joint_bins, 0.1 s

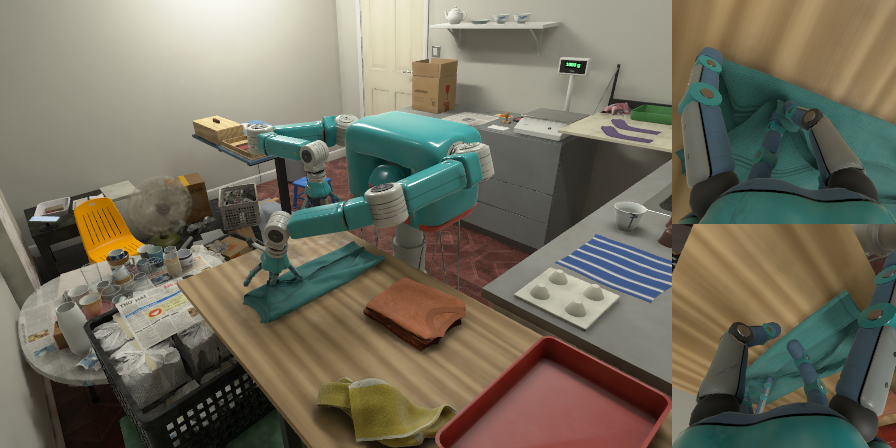R joints 83 46 -69 131 93 -91 11, 304 -120 128, 0 -1 -100, 0 100 -1, 14, tips 0 -14 123, 96 0 108, 0 14 123, -91 0 113. L joints 87 17 -87 53 -73 59 -63, 562 -26 35, 6 -33 -94, -37 -88 29, 0, tips 0 7 126, 75 0 122, 0 -5 127, -85 0 117. Torso joints 473. Base. Camera 1027 943 760, -53 -71 -46, -78 62 -7

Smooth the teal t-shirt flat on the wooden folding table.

128 128 128 128 128 128 128 29 128 128 128 128 128 128 128 128 128 128 128 128 127 128 129 128 128 127 127 0 128 128 128 128 128 128 128 128 128 128 128 128 128 128 128 128
